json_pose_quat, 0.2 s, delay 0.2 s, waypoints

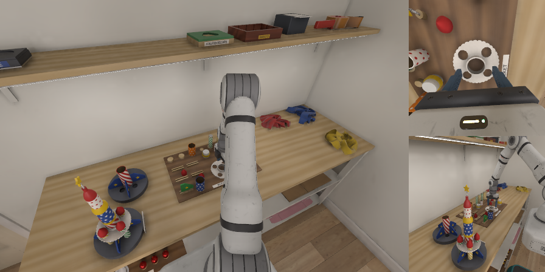R 517 -233 838, 0 0 -100, -100 1 0, 72. Camera 0 115 1586, 68 -31 -66, -42 -91 0
{"arm": {"position": [0.517, -0.233, 0.838], "rotation": [0.001, 0.705, -0.709, -0.002], "gripper": 0.072}}

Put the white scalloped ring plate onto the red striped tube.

{"arm": {"position": [0.518, -0.235, 0.822], "rotation": [0.003, 0.703, -0.711, 0.002]}}
